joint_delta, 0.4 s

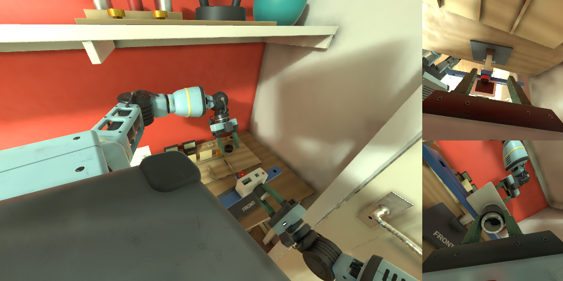R joints 90 13 -118 89 78 34 103, 422 164 168, 13 99 6, 30 -9 95, 45. L joints 101 67 -92 83 -57 81 -89, 470 375 200, -11 -55 -83, 98 -19 0, 66. Torso joints 482. Base. Head 51 39. Camera 113 67 616, 49 61 -63, 78 -63 0

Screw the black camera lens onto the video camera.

R504499497501503487504513
